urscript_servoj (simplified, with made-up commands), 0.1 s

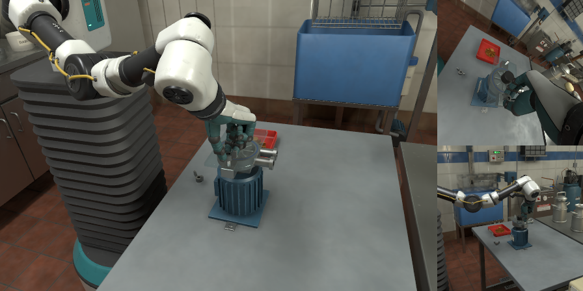R joints 62 27 53 53 -106 -70, 594 -374 199, 0 0 -100, 39 92 0, 10, tips 15 34 124, 23 58 125, 6 60 126, -10 43 56, -22 42 51. Torso joints 340. Base. Camera 754 -887 552, -28 80 -53, 96 29 -6
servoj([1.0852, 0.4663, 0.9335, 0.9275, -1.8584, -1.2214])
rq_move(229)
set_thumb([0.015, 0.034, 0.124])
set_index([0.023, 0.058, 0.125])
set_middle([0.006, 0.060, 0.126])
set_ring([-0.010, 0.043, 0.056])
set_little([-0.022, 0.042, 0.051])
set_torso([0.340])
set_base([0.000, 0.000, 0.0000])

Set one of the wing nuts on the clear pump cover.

servoj([1.0400, 0.4712, 0.9950, 0.9258, -1.8234, -1.1466])
rq_move(255)
set_thumb([0.015, 0.044, 0.121])
set_index([0.023, 0.055, 0.124])
set_middle([0.006, 0.052, 0.122])
set_ring([-0.010, 0.042, 0.056])
set_little([-0.021, 0.041, 0.051])
set_base([0.000, 0.000, -0.0001])
